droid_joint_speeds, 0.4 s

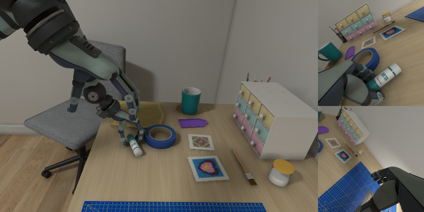R joints 152 10 57 100 58 -20 -2, 501 -44 1035, 0 0 -100, 100 0 0, 81, tips 13 -10 103, 18 89 104, 3 90 105, -11 90 102. L joints 129 1 -10 117 -13 29 22, 522 226 757, 12 -30 -95, -93 -37 0, 33, tips 13 -15 105, 18 -61 105, 3 -61 105, -10 -63 102. Torso joints 603. Camera 577 -349 1208, 5 88 -48, 100 -3 5

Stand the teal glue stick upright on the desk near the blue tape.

[0.00, 0.00, 0.00, 0.00, 0.00, 0.00, 0.00, 0.00, 0.000, 0.000, 0.000, 0.000, 0.000, 0.000, 0.000, 0.000, 0.000, 0.000, 0.000, 0.000, 0.00, 0.00, 0.00, 0.00, 0.00, 0.00, 0.00, 0.76, 0.000, -0.016, 0.000, 0.000, 0.015, 0.000, 0.000, 0.015, 0.000, 0.000, 0.015, 0.000, 0.000]
